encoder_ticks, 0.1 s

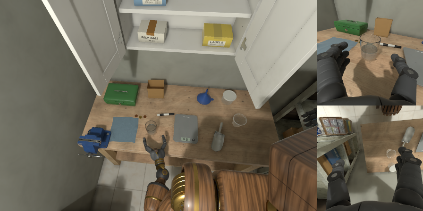R joints -5 145 117 -39 64 107, 435 -370 449, 0 0 -100, 0 100 0, 126, tips 0 -75 145, 23 74 147, 0 74 147, -23 74 147. L joints -42 23 115 -89 -31 -156, 401 412 85, 93 33 -14, 34 -94 0, 105, tips 0 62 145, 23 -60 147, 0 -60 147, -23 -60 147. Torso joints 858. Camera 26 314 1145, 51 8 -85, 11 -99 -2
1996,3699,3375,1601,2776,3261,126,0,-75,145,23,74,147,0,74,147,-23,74,147,1570,2315,3353,1040,1695,273,105,0,62,145,23,-60,147,0,-60,147,-23,-60,147,858

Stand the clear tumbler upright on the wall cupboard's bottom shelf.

1995,3699,3375,1601,2776,3261,126,0,-75,145,23,74,147,0,74,147,-23,74,147,1577,2314,3348,1043,1699,270,102,0,60,145,23,-59,147,0,-59,147,-23,-59,147,858
